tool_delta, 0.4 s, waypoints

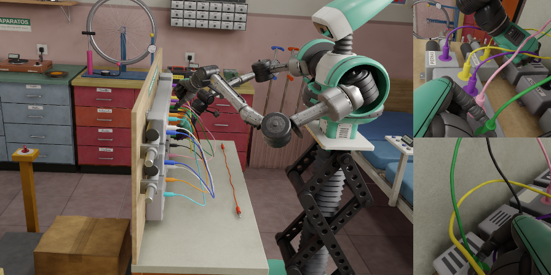R -98 663 1707, -70 63 34, 2 49 -87, 1, tips 18 36 124, 16 59 125, 7 45 63, -10 43 56, -22 41 51. L -90 463 1515, -64 77 -2, 2 -1 -100, 1, tips 18 -34 124, 17 -57 126, 7 -45 63, -10 -43 56, -22 -42 51. Base. Camera 1590, 2 36 93, 100 -6 0

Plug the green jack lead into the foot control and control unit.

R495498509500499500499t502538480i507463479m500500500r501500500l500500500 L494502508499500500499t502463481i508538478m500500501r500500500l500500500 B500500500
